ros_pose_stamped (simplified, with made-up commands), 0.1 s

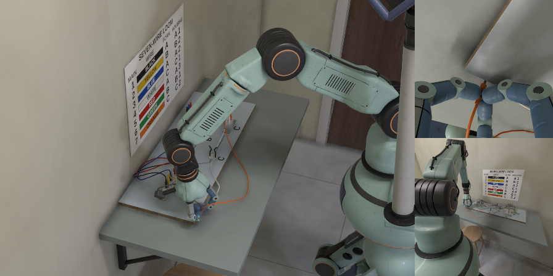R 420 259 22, -20 -13 -97, 7 -99 12, 3, tips 0 -13 132, 6 3 130, -7 6 132. Base. Camera -15 1445 1254, 26 -75 -61, -94 -35 2
pose: {position: {x: 0.4197, y: 0.2593, z: 0.0220}, orientation: {x: 0.992, y: 0.029, z: -0.105, w: 0.064}}
gripper: {position: 0.0031}
thumb: {thumb_x: 0.0000, thumb_y: -0.0127, thumb_z: 0.1324}
index: {index_x: 0.0061, index_y: 0.0033, index_z: 0.1300}
middle: {middle_x: -0.0071, middle_y: 0.0055, middle_z: 0.1317}
base: {forward: 0.0000, left: 0.0000, turn_left: 0.000}

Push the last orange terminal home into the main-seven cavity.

pose: {position: {x: 0.4278, y: 0.2570, z: 0.0277}, orientation: {x: 0.998, y: 0.056, z: -0.036, w: 0.023}}
gripper: {position: 0.0000}
thumb: {thumb_x: 0.0000, thumb_y: -0.0085, thumb_z: 0.1290}
index: {index_x: 0.0024, index_y: 0.0015, index_z: 0.1271}
middle: {middle_x: -0.0005, middle_y: 0.0007, middle_z: 0.1266}
